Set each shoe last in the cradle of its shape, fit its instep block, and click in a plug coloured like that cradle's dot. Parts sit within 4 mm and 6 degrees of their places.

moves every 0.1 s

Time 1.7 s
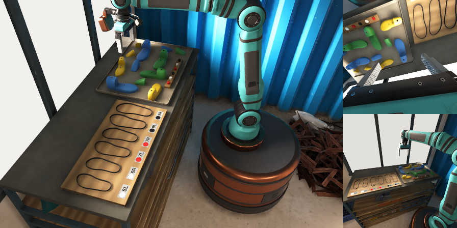C544 R443688554500600500467500406110

R501499501
R499503506500497500500
R496509515500491500460
R492517527500482500460
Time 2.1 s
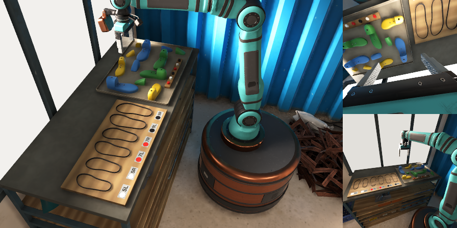C544 R442690557500600500472500404109

R488524538500473500460
R486528544500464500460
R485530546500458500477
R486530545500455500500
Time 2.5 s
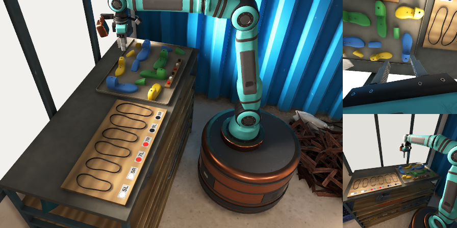C544 R436699571501600500513500401055

R486528543500454501500
R487527542500453501500
R487527541500453500500
R487527541500453500500
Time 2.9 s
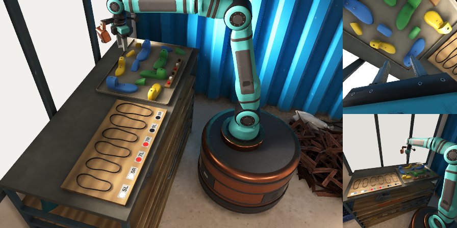C544 R431709584500600500562500421055

R486528541500453500500
R486529543500453500500
R486531545500453500500
R485534546500456500500
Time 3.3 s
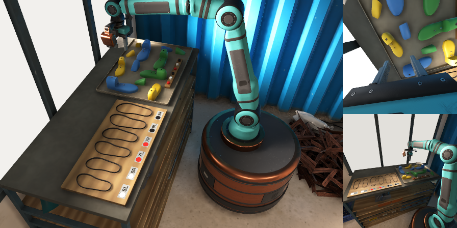C544 R426719599501600499594499465055

R485537546500460500500
R487536539500469501500
R490532530501479501500
R494523518501488501500
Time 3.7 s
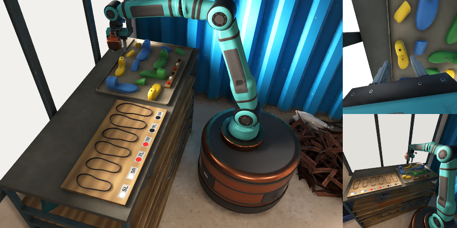C544 R421731611500600499600500498055

hold
hold
hold
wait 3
R502498499
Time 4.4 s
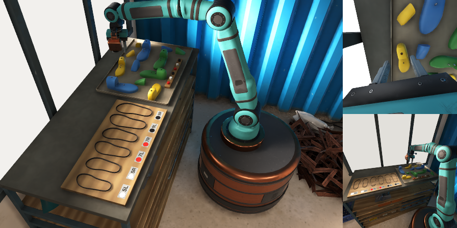C544 R421733612500600500600500501055

hold
hold
R501498500
hold
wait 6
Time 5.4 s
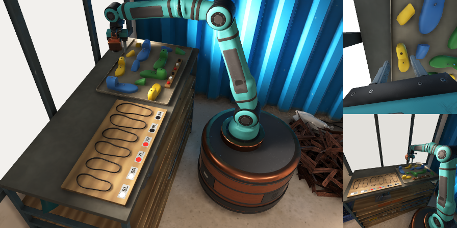C544 R421733612500600500600500501055

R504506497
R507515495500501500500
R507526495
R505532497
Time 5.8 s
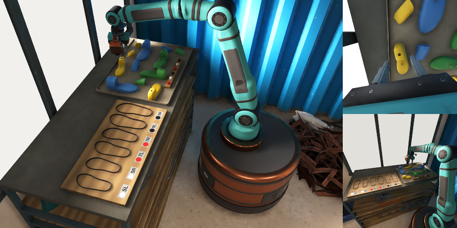C544 R422737611500600500600500501055

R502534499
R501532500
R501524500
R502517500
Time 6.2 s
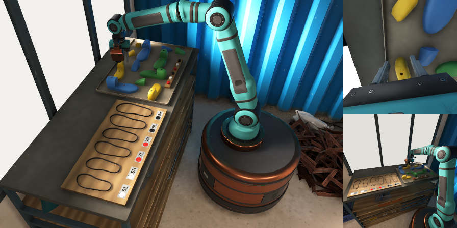C544 R423749611500600500600500500055

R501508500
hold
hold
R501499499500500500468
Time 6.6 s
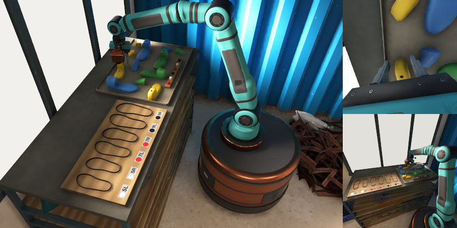C544 R423751611500600500600500500055

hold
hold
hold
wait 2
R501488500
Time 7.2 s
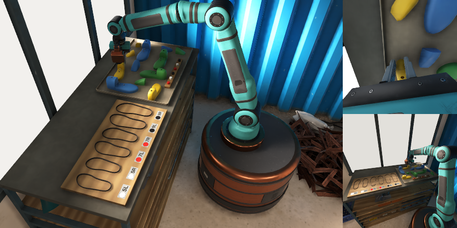C544 R423751611500600500600500500023

R501477500
R501462499
R501455497500500500532
R500458493
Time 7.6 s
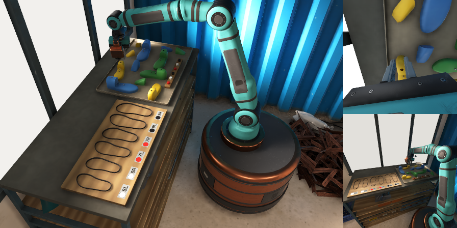C544 R423741611500600500600500500024

R500468487
R500488480500501500500
R500505476
R501517479
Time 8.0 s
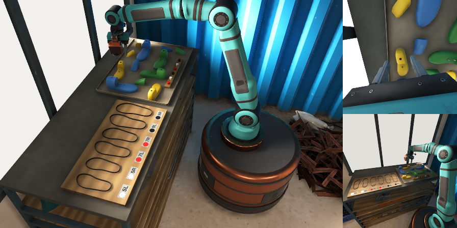C544 R423735605500600500600500500055

R501521485500501500500
R502516493
R501508497
hold
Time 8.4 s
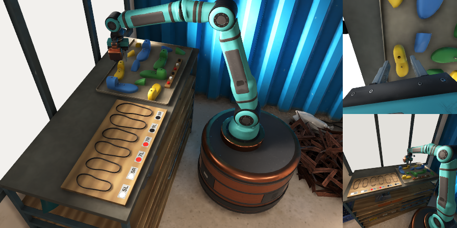C544 R423741602500600500600500499055

hold
hold
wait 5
R501506499500501500500
R500515498500502500500
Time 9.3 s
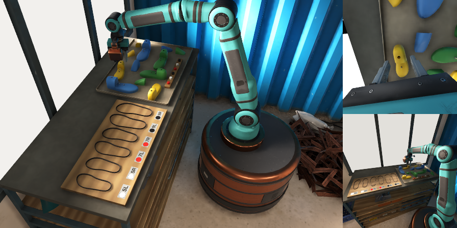C544 R423742601500600500600500498055

R500524498
R500527498
R501523499
R501517499
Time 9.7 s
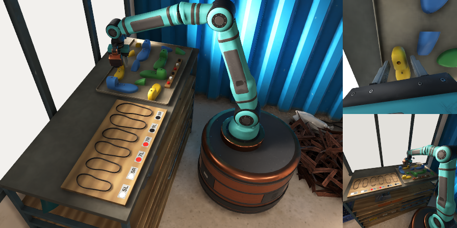C544 R423750601500600500600500497055

R501509500
hold
hold
R501499500500500500468
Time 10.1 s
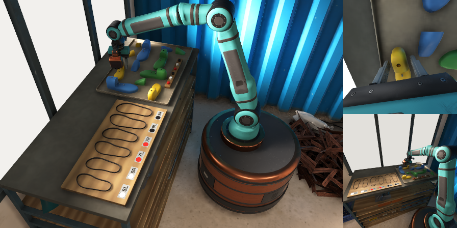C544 R423752601500600500600500497055

hold
hold
hold
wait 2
R501486500
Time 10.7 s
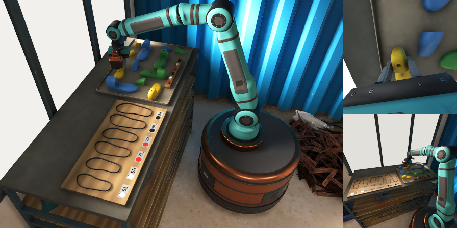C544 R423752601501600500600499497038

R501472500
R501454499
R501445495
R501447481500503500500
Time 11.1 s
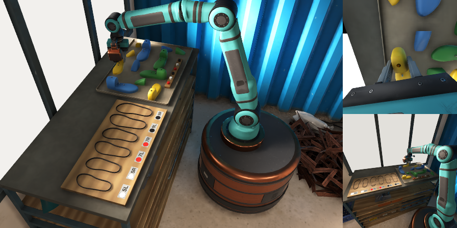C544 R423739600500600500600500497038

R501455464500506500500
R502470443500510500500
R502483428500513500500
R503494418499516500500
